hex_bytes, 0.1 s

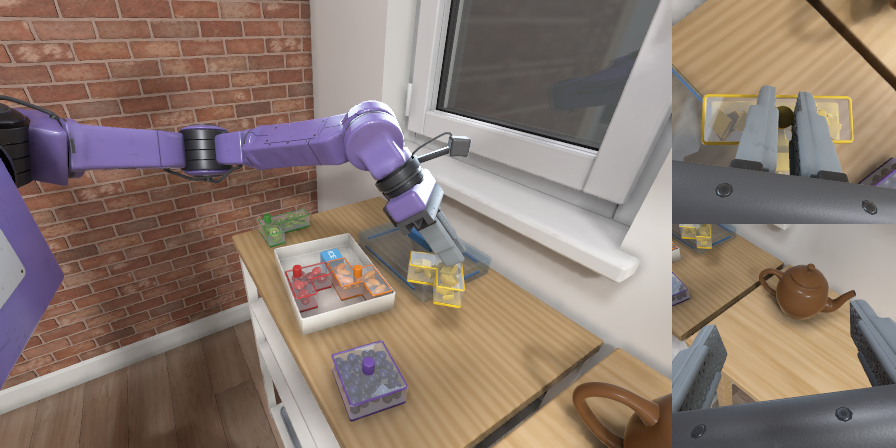R 123 107 -120, 46 37 81, 87 -35 -34, 94. L 172 290 404, 59 76 -25, -40 0 -92, 15. Base. Camera 425, 0 51 86, 100 1 0

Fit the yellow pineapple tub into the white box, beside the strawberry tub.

80080080080080080000078A82179C76A8058C9FFF800800800
